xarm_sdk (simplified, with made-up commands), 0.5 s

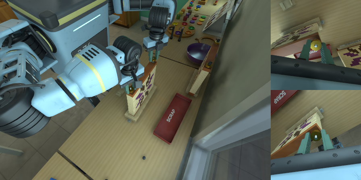R 406 -112 286, -1 1 -100, -39 -92 -1, 29. L 405 120 293, 0 0 -100, 56 83 0, 27. Base. Camera 600 -377 733, -31 49 -81, 86 51 -2
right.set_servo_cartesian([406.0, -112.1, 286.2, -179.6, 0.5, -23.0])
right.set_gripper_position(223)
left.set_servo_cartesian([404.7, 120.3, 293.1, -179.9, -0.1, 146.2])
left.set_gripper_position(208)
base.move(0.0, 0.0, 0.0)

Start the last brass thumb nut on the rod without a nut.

right.set_servo_cartesian([405.9, -111.9, 285.2, -179.5, 0.5, -22.9])
right.set_gripper_position(0)
left.set_servo_cartesian([405.6, 120.8, 284.8, -179.8, -0.1, 181.4])
left.set_gripper_position(0)
base.move(0.1, -0.1, 0.0)
